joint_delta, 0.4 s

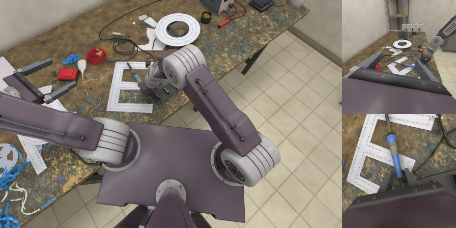R joints -43 68 82 37 10 149, 429 197 30, 20 33 -92, 63 -77 -14, 40. L joints 87 42 103 59 90 15, 300 455 321, 83 -47 -30, -54 -80 -26, 110. Torso joints 778. Camera -4 10 814, 36 4 -93, 11 -99 0

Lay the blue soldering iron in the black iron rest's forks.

R500514488511497489500
